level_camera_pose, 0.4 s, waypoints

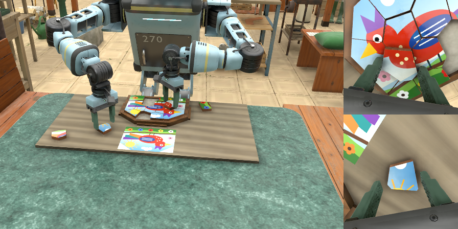R -246 670 1088, 0 100 0, -69 0 -72, 64. L 9 656 1244, 0 100 0, -59 0 80, 60. Base. Camera 716, 1 50 87, 100 -2 0
R438668522500600500431500428064 L502664561500600500441500580060 B500500500

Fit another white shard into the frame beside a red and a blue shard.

R438670522500600500431500428064 L502666561500600500440500580051
